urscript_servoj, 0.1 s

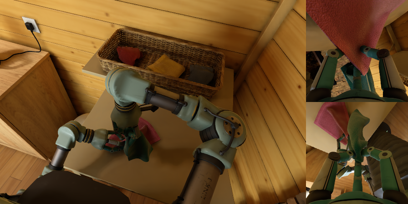R joints 96 19 -75 112 149 -131 -38, 400 -38 308, 0 0 -100, -100 -3 0, 5, tips 0 -8 145, 14 9 141, -3 6 146. L joints 8 3 -4 114 90 -104 -109, 441 8 81, 28 -84 -46, 95 31 0, 17, tips 0 17 147, 14 -8 147, -14 -8 147. Torso joints 348. Base. Camera 118 -174 874, 60 13 -79, 29 -95 7
servoj([1.6671, 0.3305, -1.3020, 1.9627, 2.6008, -2.2815, -0.6716]) # right
rq_move(246) # right
set_thumb([0.000, -0.008, 0.145]) # right
set_index([0.014, 0.009, 0.141]) # right
set_middle([-0.003, 0.006, 0.146]) # right
servoj([0.1385, 0.0446, -0.0752, 1.9813, 1.5782, -1.8143, -1.9054]) # left
rq_move(225) # left
set_thumb([0.000, 0.017, 0.147]) # left
set_index([0.014, -0.008, 0.147]) # left
set_middle([-0.014, -0.008, 0.147]) # left
set_torso([0.348])
set_base([0.000, 0.000, 0.0000])

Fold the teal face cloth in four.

servoj([1.6675, 0.3302, -1.3021, 1.9623, 2.6017, -2.2820, -0.6725]) # right
rq_move(196) # right
set_thumb([0.000, 0.022, 0.122]) # right
set_index([-0.011, -0.006, 0.122]) # right
set_middle([0.034, -0.020, 0.103]) # right
rq_move(244) # left
set_thumb([0.000, 0.012, 0.147]) # left
set_index([0.008, -0.005, 0.147]) # left
set_middle([-0.009, -0.005, 0.147]) # left
set_base([0.000, 0.000, -0.0003])
